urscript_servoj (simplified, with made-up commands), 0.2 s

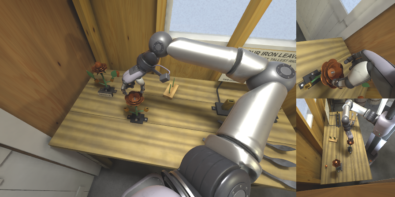R joints 138 72 55 118 -55 -62 -31, 412 -151 1076, 0 0 -100, 36 93 -1, 33, tips 13 8 105, 13 70 105, 5 37 62, -8 33 55. Torso joints 779. Base. Head -31 53. Camera 114 -40 1444, 52 -31 -80, -51 -86 0
servoj([2.4154, 1.2530, 0.9637, 2.0519, -0.9529, -1.0796, -0.5345])
rq_move(151)
set_thumb([0.013, 0.008, 0.105])
set_index([0.013, 0.070, 0.105])
set_middle([0.005, 0.037, 0.062])
set_ring([-0.008, 0.033, 0.055])
set_torso([0.779])
set_base([0.000, 0.000, 0.0000])
set_head([-0.5341, 0.9190])

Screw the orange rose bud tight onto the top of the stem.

servoj([2.4322, 1.2437, 0.9752, 2.0384, -0.9341, -1.1014, -0.5299])
set_index([0.013, 0.071, 0.105])
set_base([0.000, 0.000, -0.0001])
